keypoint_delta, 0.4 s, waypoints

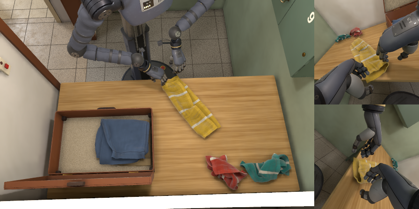R -20 1320 652, 3 98 -21, 100 -4 -2, 30, tips 15 24 124, 21 70 125, 4 69 125, -12 70 122, -28 72 109. L 70 1317 731, -21 97 -11, -46 0 89, 30, tips 15 -24 124, 21 -70 125, 4 -69 125, -12 -70 121, -28 -72 109. Base. Camera 1402, -2 94 35, 100 2 0

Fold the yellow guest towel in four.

R555477320500504587501507547t500498500i500502500m500502500r500502500l501502500 L516523415535507516553505516t500502500i500500500m500498500r500498500l500498500 B500500500
